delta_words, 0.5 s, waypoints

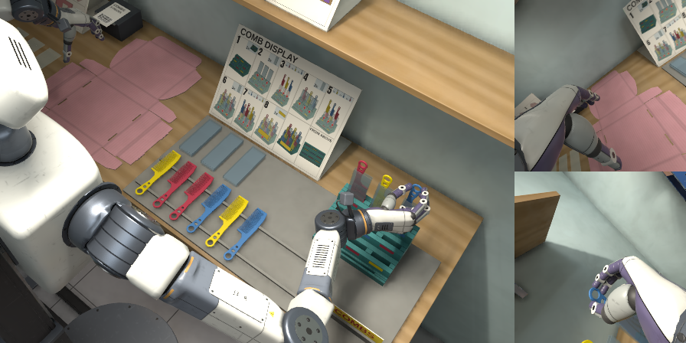R 410 1003 678, 62 1 78, 77 -16 -61, 18, tips 14 29 124, 24 63 125, 6 61 125, -10 43 56, -22 42 51. L -425 978 1102, 0 100 0, -61 0 -79, 96, tips 15 12 123, 21 -106 124, 4 -106 125, -13 -107 122, -28 -104 102. Camera 1272, 4 81 58, 100 -4 0

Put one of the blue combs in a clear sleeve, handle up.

R down 28 tipaway 0 close 15t501511497i499495499m500493497r500500500l501499500 L left 1
